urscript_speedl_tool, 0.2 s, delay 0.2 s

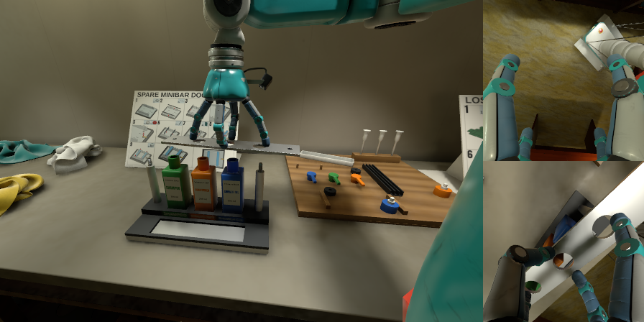R -27 109 368, -1 100 0, -25 0 -97, 34, tips 0 -23 122, 76 0 121, 0 25 122, -76 0 121. L -403 -118 -118, 0 100 0, 70 0 71, 126, tips 0 73 123, 73 0 123, 0 -73 123, -73 0 123. Base. Head -46 23. Camera 1106, 0 39 92, 100 0 0

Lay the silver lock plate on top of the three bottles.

speedl(in_tool([-0.072, 0.036, 0.006, -0.01, 0.01, -0.24]), a=5) # right
rq_move(215) # right
set_thumb([0.000, 0.000, 0.000]) # right
set_index([0.000, 0.000, 0.000]) # right
set_middle([0.000, 0.000, 0.000]) # right
set_ring([0.000, 0.000, 0.000]) # right
speedl(in_tool([0.000, 0.000, 0.000, 0.00, 0.00, 0.00]), a=5) # left
rq_move(0) # left
set_thumb([0.000, 0.000, 0.000]) # left
set_index([0.000, 0.000, 0.000]) # left
set_middle([0.000, 0.000, 0.000]) # left
set_ring([0.000, 0.000, 0.000]) # left
set_base([0.000, 0.000, 0.00])
set_head([0.00, 0.00])
